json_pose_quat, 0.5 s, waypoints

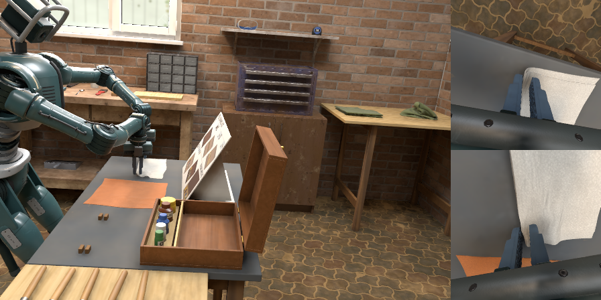R 426 69 822, 0 0 -100, 99 11 0, 12. L 436 279 823, 1 0 -100, 100 -4 1, 12. Base. Camera 521 -1559 1404, 15 95 -28, 99 -14 7
{"right": {"position": [0.426, 0.069, 0.822], "rotation": [0.002, -0.669, -0.743, 0.000], "gripper": 0.012}, "left": {"position": [0.436, 0.279, 0.823], "rotation": [0.002, 0.721, 0.693, 0.003], "gripper": 0.012}, "base": [0.000, 0.000, 0.000]}

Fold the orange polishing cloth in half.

{"right": {"position": [0.426, 0.069, 0.828], "rotation": [0.002, -0.669, -0.744, 0.001], "gripper": 0.026}, "left": {"position": [0.435, 0.279, 0.829], "gripper": 0.026}}
